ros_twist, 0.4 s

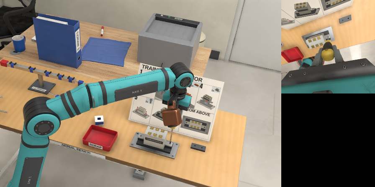R 558 -501 213, 0 0 -100, 3 -100 0, 31. Camera -531 -771 1230, 72 29 -63, 41 -91 6

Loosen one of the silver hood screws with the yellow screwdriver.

twist: {linear: {x: 0.000, y: -0.001, z: 0.002}, angular: {x: -0.02, y: -0.01, z: 2.09}}
gripper: {position: 0.022}
